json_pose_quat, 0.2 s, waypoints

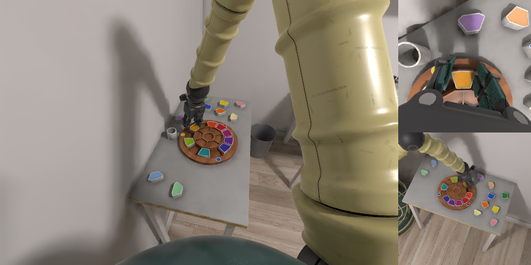R 746 -185 43, 25 6 -97, 25 -97 0, 48. Base. Camera 128 -25 608, 68 -22 -70, -30 -95 0
{"arm": {"position": [0.746, -0.185, 0.043], "rotation": [0.015, -0.984, -0.123, -0.127], "gripper": 0.048}, "base": [0.000, 0.000, 0.000]}

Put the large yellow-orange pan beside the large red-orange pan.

{"arm": {"position": [0.745, -0.185, 0.041], "gripper": 0.041}}
